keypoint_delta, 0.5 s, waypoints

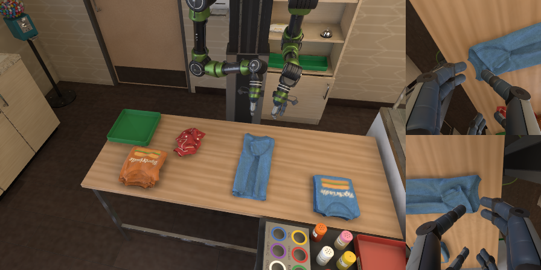R 209 975 1076, 0 100 0, 23 0 97, 23, tips 0 -21 145, 12 19 147, -12 19 146. L 330 975 1036, 0 100 0, -65 0 -76, 24, tips 0 21 146, 12 -20 147, -12 -20 147. Base. Camera 1190, -4 73 68, 100 6 0

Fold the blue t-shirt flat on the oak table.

R500500500500500504498500495t500500500i500500500m500499500 L501500499502500505496500498t500500500i500500500m500501500 B512459564
